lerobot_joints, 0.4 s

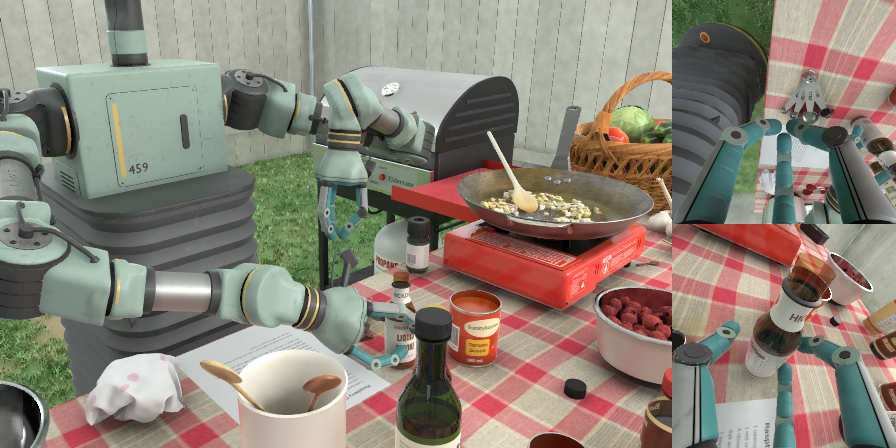R joints 75 19 -101 89 57 -15 119, 562 139 59, 32 83 -46, 93 -37 -2, 56, tips 0 -64 150, 22 11 147, -17 11 145. L joints 59 56 -44 144 -135 131 74, 325 221 140, 7 -18 -98, 76 64 -7, 7, tips 0 11 146, 10 -6 146, -10 -5 147. Torso joints 286. Camera 1067 -430 517, -71 62 -35, 66 75 -1
{"right_j1.pos": 74.6, "right_j2.pos": 18.6, "right_j3.pos": -100.6, "right_j4.pos": 89.3, "right_j5.pos": 56.6, "right_j6.pos": -15.0, "right_j7.pos": 119.1, "right_grip.pos": 40, "right_thumb_x.pos": 0.0, "right_thumb_y.pos": -63.7, "right_thumb_z.pos": 149.6, "right_index_x.pos": 22.1, "right_index_y.pos": 11.4, "right_index_z.pos": 147.3, "right_middle_x.pos": -16.7, "right_middle_y.pos": 10.9, "right_middle_z.pos": 145.4, "left_j1.pos": 58.8, "left_j2.pos": 55.8, "left_j3.pos": -44.1, "left_j4.pos": 143.8, "left_j5.pos": -135.1, "left_j6.pos": 131.1, "left_j7.pos": 74.2, "left_grip.pos": 5, "left_thumb_x.pos": 0.0, "left_thumb_y.pos": 11.5, "left_thumb_z.pos": 146.4, "left_index_x.pos": 10.1, "left_index_y.pos": -5.7, "left_index_z.pos": 146.3, "left_middle_x.pos": -9.9, "left_middle_y.pos": -5.5, "left_middle_z.pos": 146.7, "t1.pos": 286.3}

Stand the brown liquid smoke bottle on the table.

{"right_j1.pos": 74.5, "right_j2.pos": 18.4, "right_j3.pos": -100.6, "right_j4.pos": 89.1, "right_j5.pos": 56.6, "right_j6.pos": -15.0, "right_j7.pos": 119.1, "right_grip.pos": 51, "right_thumb_x.pos": 0.0, "right_thumb_y.pos": -75.8, "right_thumb_z.pos": 146.3, "right_index_x.pos": 21.7, "right_index_y.pos": 12.6, "right_index_z.pos": 146.2, "right_middle_x.pos": -30.0, "right_middle_y.pos": 14.5, "right_middle_z.pos": 147.8, "left_j1.pos": 58.7, "left_j2.pos": 55.8, "left_j3.pos": -44.0, "left_j4.pos": 143.8, "left_j5.pos": -135.1, "left_j6.pos": 131.1, "left_j7.pos": 74.2, "left_grip.pos": 5, "left_thumb_x.pos": 0.0, "left_thumb_y.pos": 11.5, "left_thumb_z.pos": 146.3, "left_index_x.pos": 10.7, "left_index_y.pos": -5.0, "left_index_z.pos": 146.4, "left_middle_x.pos": -10.7, "left_middle_y.pos": -5.8, "left_middle_z.pos": 146.5, "t1.pos": 286.3}
